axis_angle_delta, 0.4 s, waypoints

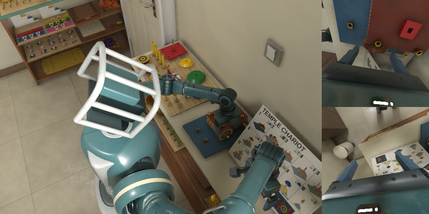R 392 -277 345, 0 0 -100, 0 100 0, 110. L 501 122 100, 2 -10 -99, 99 15 0, 89. Base. Camera 60 -592 1238, 13 64 -76, 95 -30 -9

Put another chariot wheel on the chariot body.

right position: 0.0 0.0 0.0
left position: 0.0 6.2 3.6; rotation: 0.77 -0.39 -0.51 9.6
base: 0.0 0.0 0.0
